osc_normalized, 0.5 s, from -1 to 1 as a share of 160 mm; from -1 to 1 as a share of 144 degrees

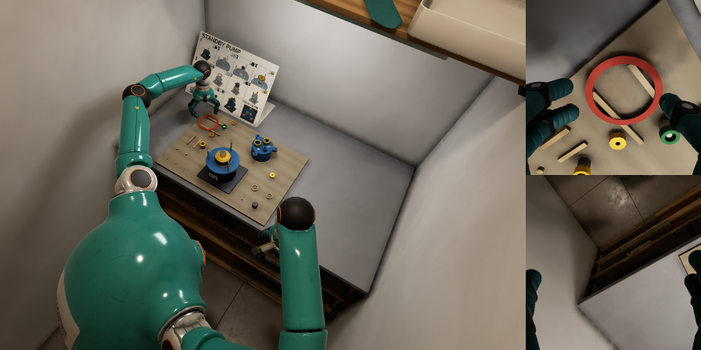R 325 -180 358, 0 0 -100, 0 100 0, 126, tips 0 -75 146, 12 74 147, -12 74 147. L 469 631 71, 0 -1 -100, 98 -21 0, 73, tips 0 51 146, 12 -43 144, -12 -38 140. Base. Camera 72 -377 1145, 36 45 -82, 87 -49 11

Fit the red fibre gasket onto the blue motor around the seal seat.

[0.000, 0.000, 0.000, 0.000, 0.000, 0.000, -1.00, 0.000, 0.000, 0.000, 0.000, 0.000, 0.000, 0.000, 0.000, 0.000, -0.039, 0.068, -0.019, 0.000, -0.003, -0.174, 0.44, 0.000, -0.103, -0.098, 0.000, 0.120, -0.061, 0.000, 0.089, -0.020, 0.000, 0.000, 0.000]
